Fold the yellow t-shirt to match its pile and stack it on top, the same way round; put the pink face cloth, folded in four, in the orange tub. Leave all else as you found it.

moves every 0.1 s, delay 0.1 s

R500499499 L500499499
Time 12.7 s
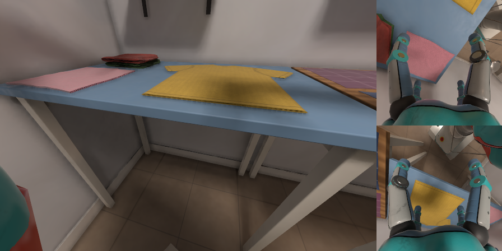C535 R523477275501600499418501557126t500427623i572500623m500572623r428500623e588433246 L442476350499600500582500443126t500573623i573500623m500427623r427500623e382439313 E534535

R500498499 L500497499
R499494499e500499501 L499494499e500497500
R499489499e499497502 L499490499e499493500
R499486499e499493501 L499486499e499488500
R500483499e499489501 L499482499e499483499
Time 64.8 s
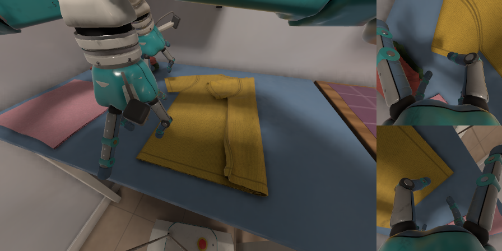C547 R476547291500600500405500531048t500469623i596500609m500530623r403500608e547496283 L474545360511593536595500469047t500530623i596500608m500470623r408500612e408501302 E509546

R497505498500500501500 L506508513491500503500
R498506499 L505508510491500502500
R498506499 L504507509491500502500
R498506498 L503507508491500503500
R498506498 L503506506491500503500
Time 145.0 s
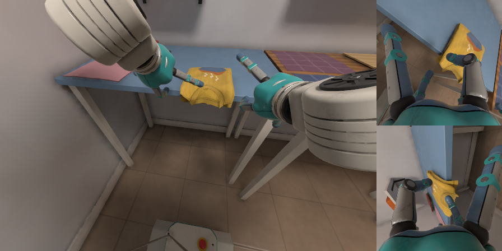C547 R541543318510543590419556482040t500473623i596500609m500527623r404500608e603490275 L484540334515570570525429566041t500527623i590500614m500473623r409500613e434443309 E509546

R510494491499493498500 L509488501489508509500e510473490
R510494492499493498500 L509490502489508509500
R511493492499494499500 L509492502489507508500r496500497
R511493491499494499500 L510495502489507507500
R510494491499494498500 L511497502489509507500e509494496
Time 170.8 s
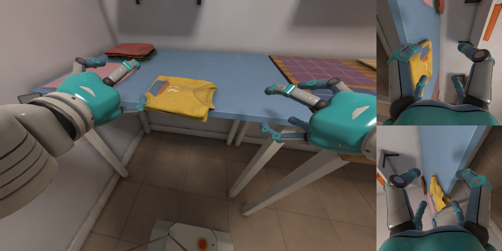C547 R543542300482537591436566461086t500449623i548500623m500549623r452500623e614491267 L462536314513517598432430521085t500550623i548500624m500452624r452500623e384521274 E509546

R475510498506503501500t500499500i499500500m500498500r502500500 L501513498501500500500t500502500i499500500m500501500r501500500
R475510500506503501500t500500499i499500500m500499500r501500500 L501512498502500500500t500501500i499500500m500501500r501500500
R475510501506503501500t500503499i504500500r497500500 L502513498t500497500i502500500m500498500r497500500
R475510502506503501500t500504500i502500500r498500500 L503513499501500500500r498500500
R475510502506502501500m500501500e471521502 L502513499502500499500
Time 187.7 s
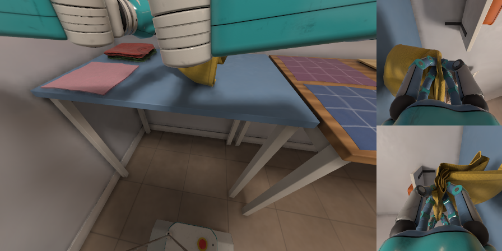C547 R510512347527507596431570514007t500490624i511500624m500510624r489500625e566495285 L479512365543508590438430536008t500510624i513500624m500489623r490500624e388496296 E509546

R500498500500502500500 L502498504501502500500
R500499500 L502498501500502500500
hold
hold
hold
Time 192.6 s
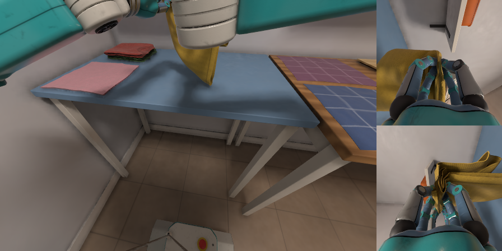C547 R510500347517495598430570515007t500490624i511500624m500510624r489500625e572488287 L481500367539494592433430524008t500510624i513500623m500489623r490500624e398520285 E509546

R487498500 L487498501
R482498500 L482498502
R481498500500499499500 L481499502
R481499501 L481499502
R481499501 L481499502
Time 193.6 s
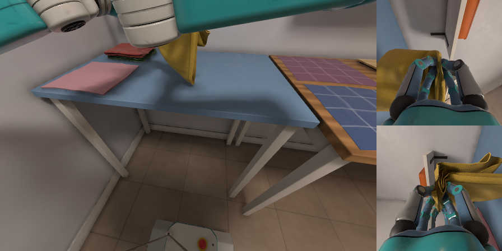C547 R495500349516495599431571515007t500490624i511500624m500510624r489500625e557489287 L466500369540495592433430525008t500510624i513500623m500489623r490500624e386516281 E509546

hold
hold
hold
hold
hold
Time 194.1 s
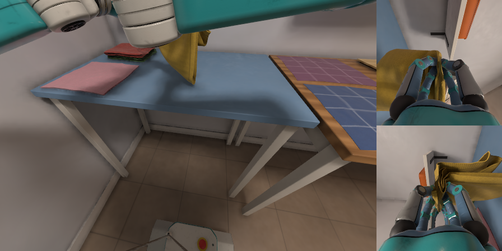C547 R495500349516495599431571515007t500490624i511500624m500510624r489500625e557489287 L466500369540495592433430525008t500510624i513500623m500489623r490500624e386516281 E509546

hold
hold
hold
hold
hold
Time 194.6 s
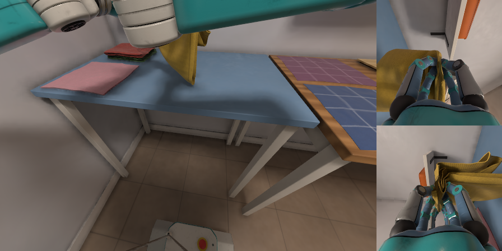C547 R495500349516495599431571515007t500490624i511500624m500510624r489500625e557489287 L466500369540495592433430525008t500510624i513500623m500489623r490500624e386516281 E509546

hold
Le503504498
Le509513493
L499499499e514519490
Le516520489
L499499500500499500500e516519490
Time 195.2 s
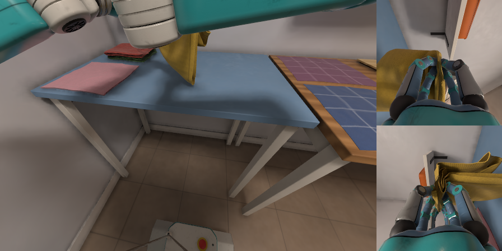C547 R495500349516495599431571515007t500490624i511500624m500510624r489500625e557489287 L466500369540495591433430525008t500510624i513500623m500489623r490500624e391523277 E509546

Le512512493
hold
hold
hold
hold
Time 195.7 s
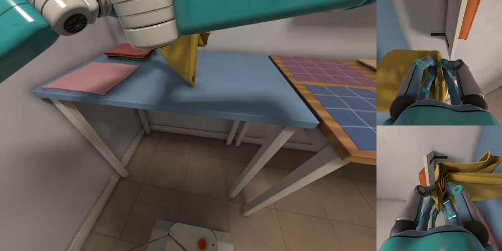C547 R495500349516495599431571515007t500490624i511500624m500510624r489500625e557489287 L466500370539495592433430525008t500510624i513500623m500489623r490500624e394526275 E509546

L500498499
B501500501
B509500508
B521500520
L499501503 B532501532
B543502543
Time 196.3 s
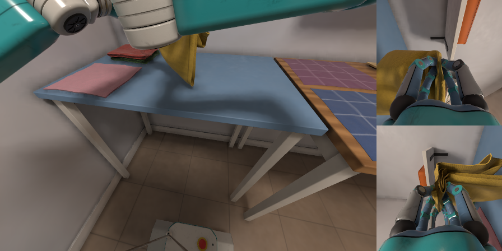C547 R495500349516495599431571515007t500490624i511500624m500510624r489500625e557489287 L466500369539495592433430525008t500510624i513500623m500489623r490500624e394526276 E509546

R499499499 B552503550
R499500501 B559505552
L499500502 B563506554
R499498500 B564507551
B561508541
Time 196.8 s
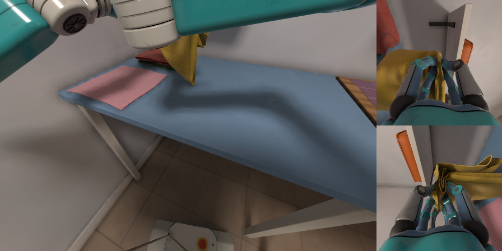C547 R495500349516495599431571515007t500490624i511500624m500510624r489500625e557489287 L466500369539495592433430525008t500510624i513500623m500489623r490500624e393526275 E509546

B555510531
B548511521
R500498498 B538511512
R501498497 L501497497 B527512501
B515513488
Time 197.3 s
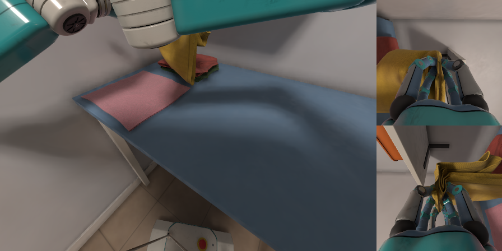C547 R495500349516495599431571515007t500490624i511500624m500510624r489500625e557489286 L466500369539495592433430525008t500510624i513500623m500489623r490500624e394526275 E509546

hold
hold
hold
hold
hold
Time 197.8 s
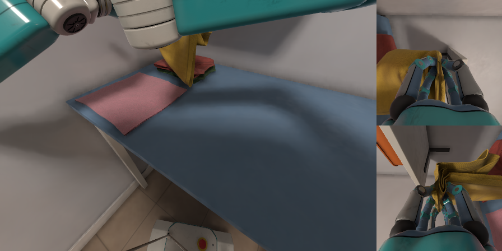C547 R495500349516495599431571515007t500490624i511500624m500510624r489500625e557489287 L466500369539495592433430525008t500510624i513500623m500489623r490500624e394526275 E509546

hold
hold
B500500500
hold
hold
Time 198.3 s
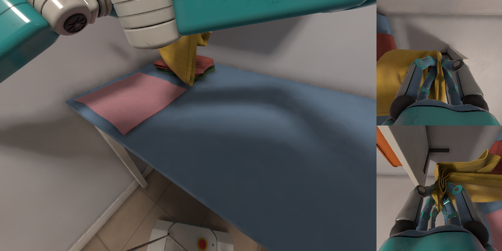C547 R495500349516495599431571515007t500490624i511500624m500510624r489500625e557489286 L466500369539495592433430525008t500510624i513500623m500489623r490500624e394526275 E509546

R499499500 L499499500
hold
hold
hold
hold
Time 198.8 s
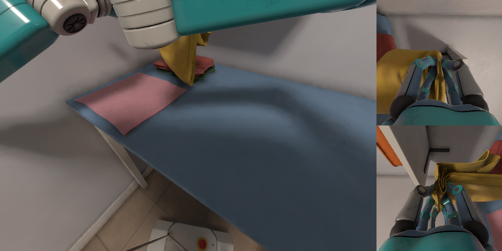C547 R495500349516495599431571515007t500490624i511500624m500510624r489500625e557489287 L466500369539495592433430525008t500510624i513500623m500489623r490500624e394526275 E509546

L499499499
hold
hold
hold
hold
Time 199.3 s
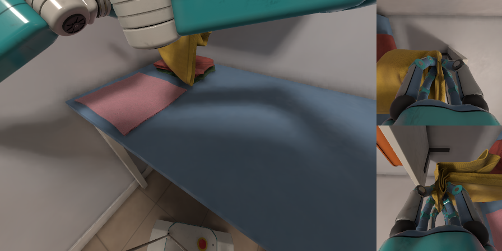C547 R495500349516495599431571515007t500490624i511500624m500510624r489500625e557489286 L466500369539495592433430525008t500510624i513500623m500489623r490500624e393526275 E509546

L500498499
L501498499
hold
R501498499 L501498500
hold
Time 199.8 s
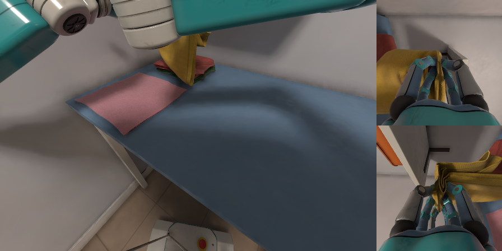C547 R495500349516495599431571515007t500490624i511500624m500510624r489500625e557489287 L466500369539495592433430525008t500510624i513500623m500489623r490500624e394526275 E509546

hold
hold
hold
hold
hold
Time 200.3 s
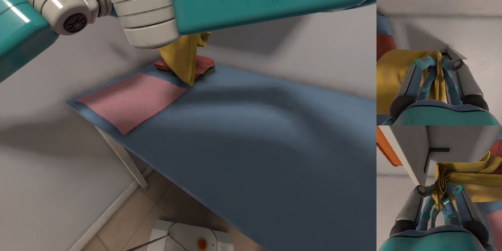C547 R495500349516495599431571515007t500490624i511500624m500510624r489500625e557489287 L466500369539495592433430525008t500510624i513500623m500489623r490500624e394526275 E509546

hold
hold
R499499501 L498499502
R497499504 L497499505
R495498508 L495498508
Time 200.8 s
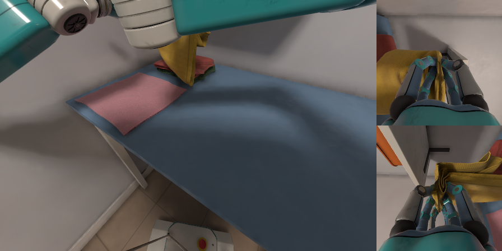C547 R495500350516495599431571515007t500490624i511500624m500510624r489500625e556489287 L466500371539495592433430525008t500510624i513500623m500489623r490500624e394526276 E509546

R494498511 L494498511
R494498513 L494498514
R496498514 L496498515500501500500
R500498514500499500500 L500498515
R504498513 L504499513
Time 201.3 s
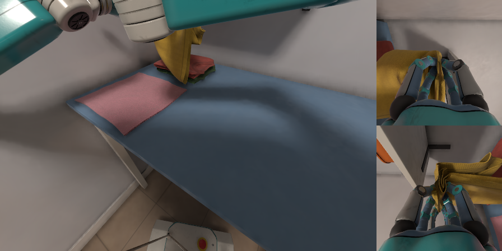C547 R492500358515495599431571515007t500490624i511500624m500510624r489500625e553488286 L464500378540495591434430525008t500510624i513500623m500489623r490500624e393522280 E509546

R508498513 L507498513
R509499513 L508498514
R509499514 L509498515
R510499515 L509499515
R510498515 L509498515
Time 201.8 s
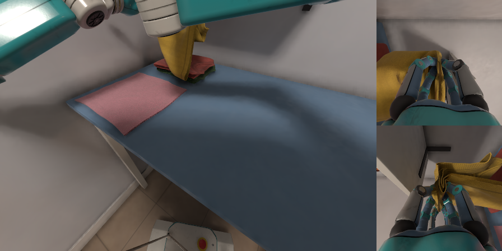C547 R497500366515495599431571514007t500490624i511500624m500510624r489500625e555488287 L468500387540495591434430525008t500510624i513500623m500489623r490500624e400520286 E509546

R510498515 L510498515
R510499515 L510499516
R510499515 L510499515
R510499514 L510499514
R510499513 L509499514
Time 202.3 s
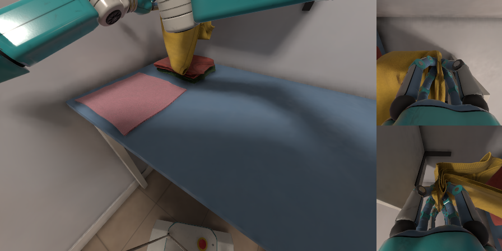C547 R503501375515495599431571514007t500490624i511500624m500510624r489500625e556487287 L474501395540495591434430525008t500510624i513500623m500489623r490500624e408517291 E509546

R509500513499500501500 L509500514
R509501513 L509502513499500501500
R509504512499500500500 L508504512498500501500
R509506511498500500500 L508505512
R508508511 L509508512498500500500
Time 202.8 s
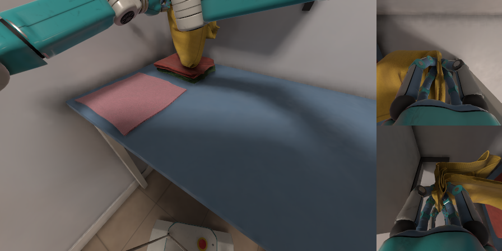C547 R508503382515497599431571513007t500490624i511500624m500510624r489500625e556487287 L479503403541497591434429527008t500510624i513500623m500489623r490500624e416514296 E509546

R508509511499500500500 L508509511498499501500
R507509509499500500500 L507509510
R506507507 L505507508499500500500
R504505505499500500500 L504505506499500500500
R502503503 L502503504
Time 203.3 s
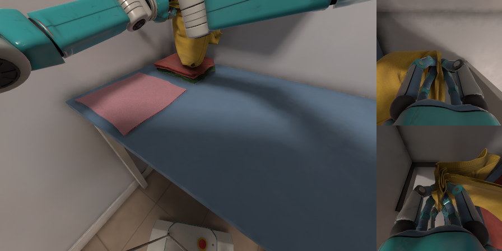C547 R511508387516499599430571511007t500490624i511500624m500510624r489500625e553488286 L483508408540500591435429528008t500510624i513500623m500489623r490500624e423512298 E509546

R501500501 L501501501
hold
hold
hold
hold
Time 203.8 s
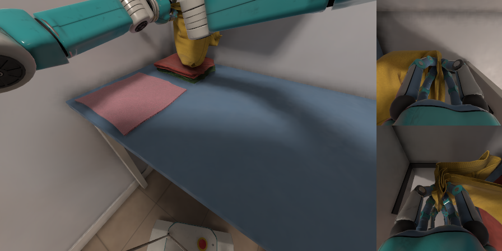C547 R512509388516500599430571511007t500490624i511500624m500510624r489500625e553489286 L483509409540500592435429528008t500510624i513500623m500489623r490500624e424512298 E509546

hold
hold
R502499501500499501500 L501498502
R505500505499499501500 L504499505499500500500
R508501509499498500500 L507500509499499501500
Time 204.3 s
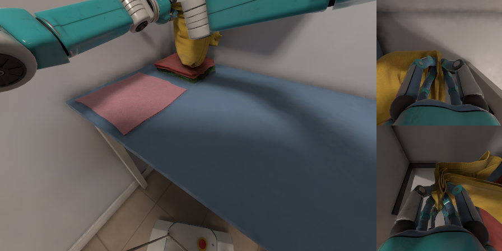C547 R513509389515501599430570510007t500490624i511500624m500510624r489500625e553489286 L484509410540500592435430529008t500510624i513500623m500489623r490500624e425511299 E509546

R508501510499498500500 L508500512499499501500
R509501510498498500500 L507501512498499501500
R507502509498497500500 L507502510498498500500
R507503508498497501500 L506503508498498500500
R505503506 L505503506498499501500
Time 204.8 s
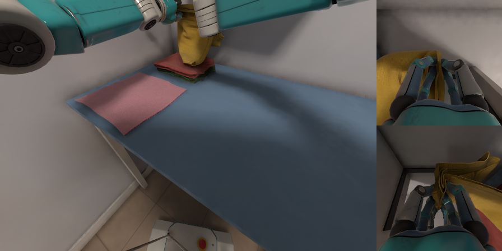C547 R517511395510504599429570505007t500490624i511500624m500510624r489500625e553488286 L488511416538504592435430529008t500510624i513500623m500489623r490500624e436505302 E509546

R503503503498498500500 L502503504498499501500
R501504501498498500500 L500503501498499501500
R502505500497499500500 L501504499497499501500
R499505498496500500500 L500504499496500502500
R499505498496500500500 L499505499496500502500
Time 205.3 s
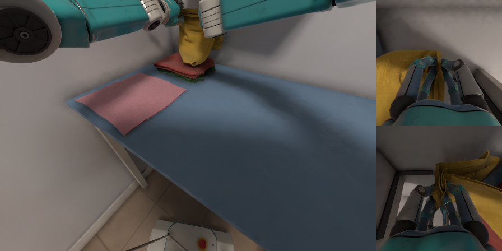C547 R518514397508509599429570500007t500490624i511500624m500510624r489500625e552488286 L489514417537510592437430533008t500510624i513500623m500489623r490500624e437502303 E509546

R499506498496500501500 L499505499496500501500
R500506498496500501500 L500507498496500501500
R499506497496500500500 L498507498496500502500
R499505497497500500500 L498505498
R499503497498500500500 L499502498498500501500
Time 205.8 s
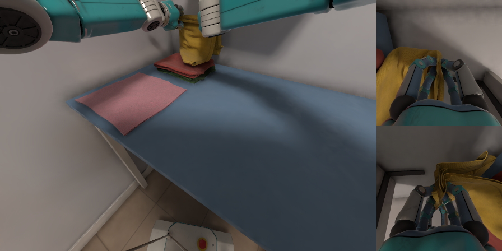C547 R517519396508516598428570495007t500490624i511500624m500510624r489500625e552489286 L488519417537516591439430537008t500510624i513500624m500488624r490500624e435500304 E509546

L500501498
hold
hold
hold
hold
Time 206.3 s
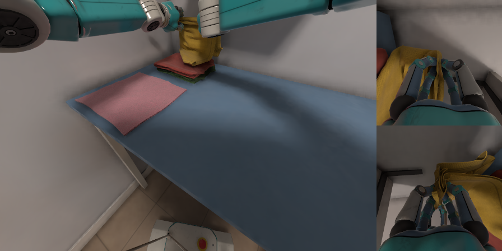C547 R517519396508517598428570494007t500490624i511500624m500510624r489500625e552489286 L488519416537518591439430538008t500510624i513500624m500488624r490500624e435500304 E509546

hold
hold
hold
hold
hold
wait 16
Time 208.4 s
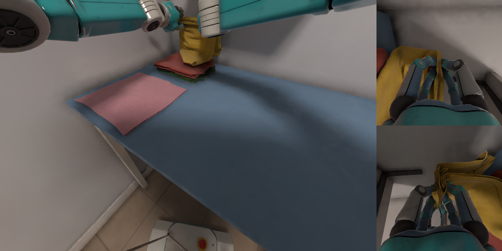C547 R517519396508517598428570494007t500490624i511500624m500510624r489500625e552489286 L488519416537518591439430538008t500510624i513500624m500488624r490500624e435500304 E509546

hold
hold
hold
hold
hold
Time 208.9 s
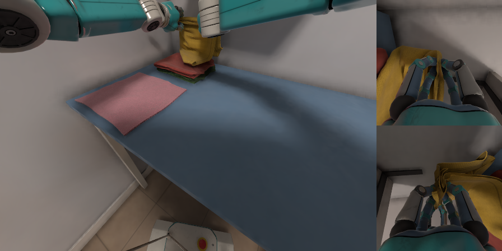C547 R517519396508517598428570494007t500490624i511500624m500510624r489500625e552489286 L488519416537518591439430538008t500510624i513500624m500488624r490500624e435500304 E509546

hold
hold
hold
hold
hold
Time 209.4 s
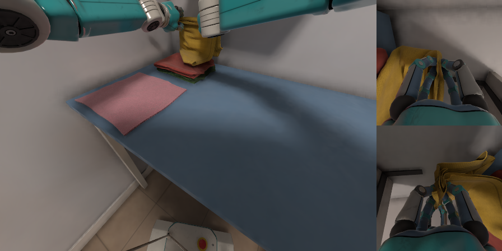C547 R517519396508517598428570494007t500490624i511500624m500510624r489500625e552489286 L488519416537518591439430538008t500510624i513500624m500488624r490500624e435500304 E509546

hold
hold
hold
hold
hold
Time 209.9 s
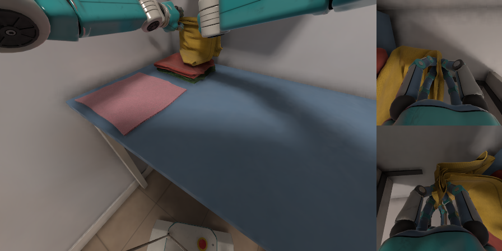C547 R517519396508517598428570494007t500490624i511500624m500510624r489500625e552489286 L488519416537518591439430538008t500510624i513500624m500488624r490500624e435500304 E509546

hold
hold
hold
hold
hold
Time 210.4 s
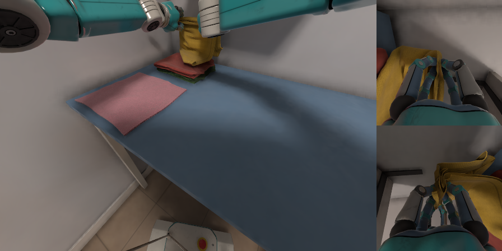C547 R517519396508517598428570494007t500490624i511500624m500510624r489500625e552489286 L488519416537518591439430538008t500510624i513500624m500488624r490500624e435500304 E509546

hold
hold
hold
hold
hold
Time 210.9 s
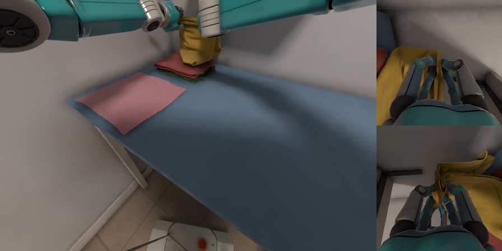C547 R517519396508517598428570494007t500490624i511500624m500510624r489500625e552489286 L488519416537518591439430538008t500510624i513500624m500488624r490500624e435500304 E509546

hold
hold
hold
hold
hold
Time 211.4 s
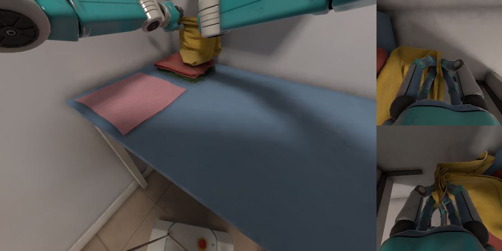C547 R517519396508517598428570494007t500490624i511500624m500510624r489500625e552489286 L488519416537518591439430538008t500510624i513500624m500488624r490500624e435500304 E509546

R499499497499500500500 L498498497
R497499494 L496498495499500500500
R495499491498500500500 L494499493
R494500489497500500500e507496503 L493500490498500501500
R493502488496501500500e505497501 L492502488497501502500
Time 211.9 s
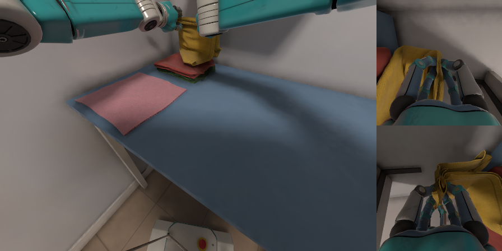C547 R515520393509520598428569492007t500490624i511500624m500510624r489500625e554489286 L486520414537520591440431540008t500510624i513500624m500488624r490500624e428502304 E509546

R492502487496501501500e504500501 L492503487496501502500
R492504487495501501500 L492505487496501502500
R493506488495502500500 L492506488495502502500
R492508488495502500500t500527481 L492508488495502502500
R492509488495501501500 L492509488495501502500
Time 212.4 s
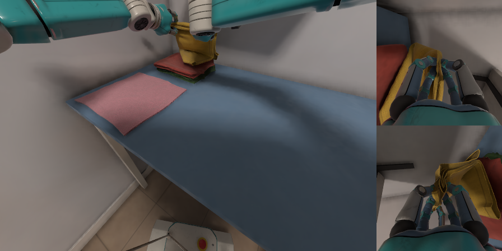C547 R511524386511529595428568488007t500490624i511500624m500510624r489500625e554489286 L482524407538528588443432547008t500509623i513500624m500488624r490500624e417502303 E509546

R494509488495501501500 L493510489495501502500
R494510489495501501500 L494509489495502502500e489501497
R492510489495501501500 L493510489495501502500e489502497
R492509489495501501500 L493509489496501502500e489500498
R493509489495501500500 L493509490496501502500e489499498
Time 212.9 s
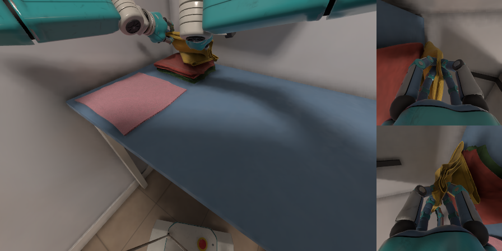C547 R507530381513538591426565483007t500490624i511500624m500510624r489500624e553491285 L478530401539538584447435554008t500509623i513500624m500488624r490500624e410503302 E509546

R494508489495501500500 L493509490495501502500e490499498
R494510489494501501500 L494510489495501502500
R493510489495501501500 L494509489495500503500
R493510489495502501500 L493509490496500503500
R493509489495502501500 L493509490496501502500
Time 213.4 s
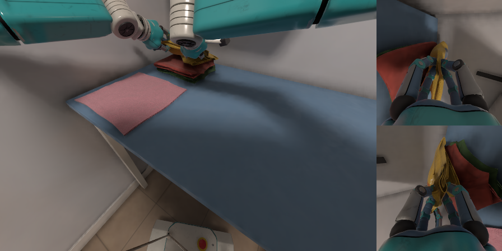C547 R503536375514547587425562479007t500491624i511500624m500510624r489500624e550493284 L474536396538546580450437560008t500509623i513500624m500488624r491500624e405503300 E509546

R494509490496501501500 L494510490496501502500
R494509490496501501500 L494510490496501502500
R494508490496501500500 L494509491497501501500
R495507491497501500500 L495507492497501501500
R496505493498500501500 L496505493
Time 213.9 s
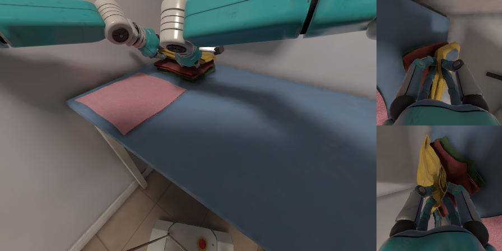C547 R500542370516553583424560476007t500491624i511500624m500510624r489500624e547495283 L471542391538553576453440565008t500509623i513500624m500488624r491500624e401503299 E509546

R498503495498500501500 L497502495498500501500
R499501497
L500498499
hold
hold
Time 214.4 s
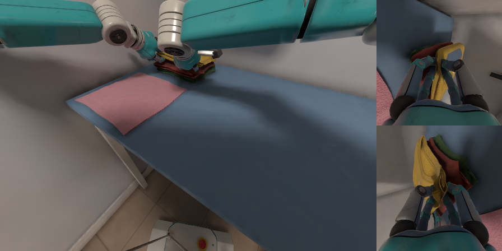C547 R500543369515555582423559475007t500491624i511500624m500511624r489500624e547496283 L470543390537554575454441566008t500509623i513500624m500488624r491500624e400503299 E509546

hold
hold
R499499499 L499499498
R499499498 L498499496
R498499497 L497499495
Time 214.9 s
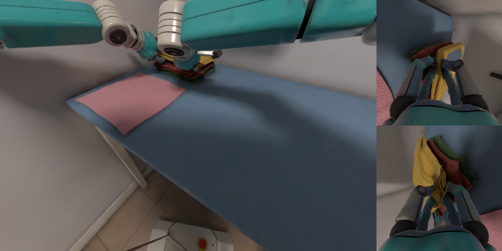C547 R499543369515555582423559475007t500491624i511500624m500510624r489500624e547496282 L470544389537554575454441566008t500509623i513500624m500488624r491500624e400503298 E509546

L497499495
R499499498 L497499495
R499499498 L498499495
L498499496
L499499498
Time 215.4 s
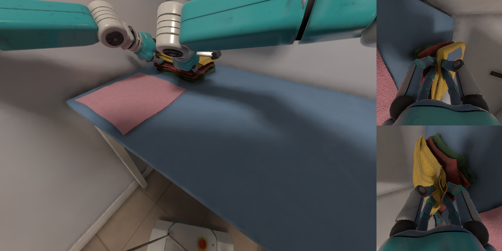C547 R499544368515555582423559475007t500491624i511500624m500510624r489500624e547496282 L469544387537554575454441566008t500509623i513500624m500488624r491500624e398504297 E509546

hold
hold
hold
hold
Rt500526481i466500472m500464470r535500471 Lt500476483i466500473m500535472r534500472
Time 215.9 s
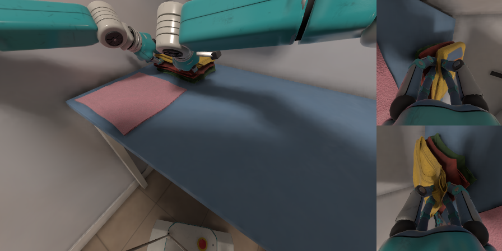C547 R499544368515555582423559475007t500491624i511500624m500510624r489500624e547496282 L469544387537554575454441566008t500509623i513500624m500488624r491500624e398504297 E509546

Rt500518487i475500481m500473480r526500480 Lt500484489i474500482m500526481r525500481
Rt500501496i494500494m500494493r506500493 Lt500500497i493500494m500506494r504500494
Rt500488499i509500499m500510498r490500498 Lt500512500i508500499m500491499r489500499
Rt500487500i511500499m500512499r488500499 Lt500513500i510500499m500489499r487500499
Rt500487501i511500500m500512500r488500500 Lt500513501i510500500m500489500r486500501
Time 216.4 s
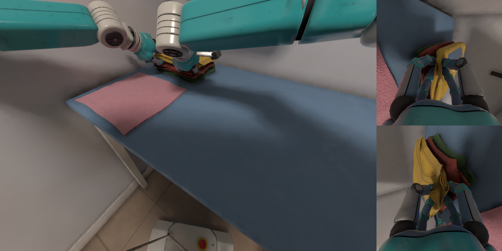C547 R499544368515555582423559475022t500482623i517500623m500517622r483500622e547496282 L469544387537554575454441566023t500518623i518500623m500482623r484500622e398504297 E509546

Ri507500500
R500499499t500499500i506500501m500503500r498500501 Lt500501500i502500500r497500500
Rm500500501 Lm500496501r501500500
Rm500499500 Li499500500
Li499500500
Ri503500501m500499500
hold
